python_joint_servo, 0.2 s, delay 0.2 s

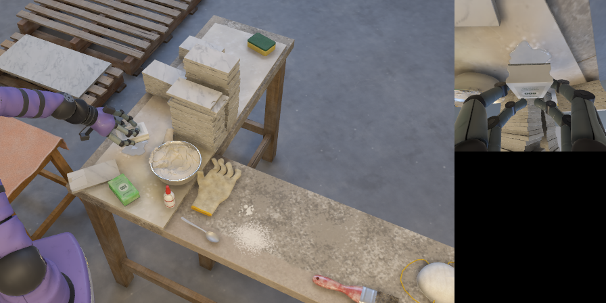R joints -107 47 -49 108 -18 20 -5, 380 465 72, 68 7 -73, -9 100 0, 49, tips 18 -33 147, 18 33 147, -18 14 143, -18 -13 143. Torso joints 406. Camera 353 -619 1245, 19 60 -78, 95 -31 -1
arm.servo_j([-1.864, 0.824, -0.852, 1.882, -0.311, 0.345, -0.084])
arm.gripper.move(0.049)
arm.move_thumb(0.018, -0.033, 0.147)
arm.move_index(0.018, 0.033, 0.147)
arm.move_middle(-0.018, 0.014, 0.143)
arm.move_ring(-0.018, -0.013, 0.143)
torso.move(0.406)

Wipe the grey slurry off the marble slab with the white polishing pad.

arm.servo_j([-1.858, 0.862, -0.843, 1.885, -0.302, 0.314, -0.066])
arm.gripper.move(0.035)
arm.move_thumb(0.018, -0.025, 0.146)
arm.move_index(0.018, 0.021, 0.145)
arm.move_middle(-0.018, 0.021, 0.145)
arm.move_ring(-0.018, -0.021, 0.145)
